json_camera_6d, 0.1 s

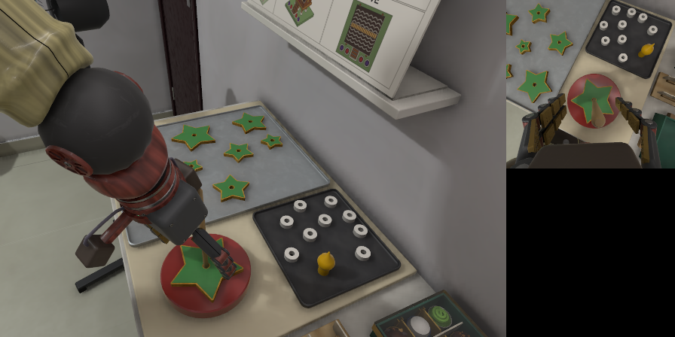R -80 117 492, 15 55 82, 79 43 -43, 102. Camera 497, 4 -76 -65
{"arm": {"position": [-0.080, 0.117, 0.492], "rotation": [0.596, -0.711, 0.373, 0.790, 0.435, -0.432], "gripper": 0.102}}

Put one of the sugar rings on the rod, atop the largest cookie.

{"arm": {"position": [-0.078, 0.111, 0.490], "rotation": [0.596, -0.711, 0.373, 0.790, 0.435, -0.432], "gripper": 0.102}}
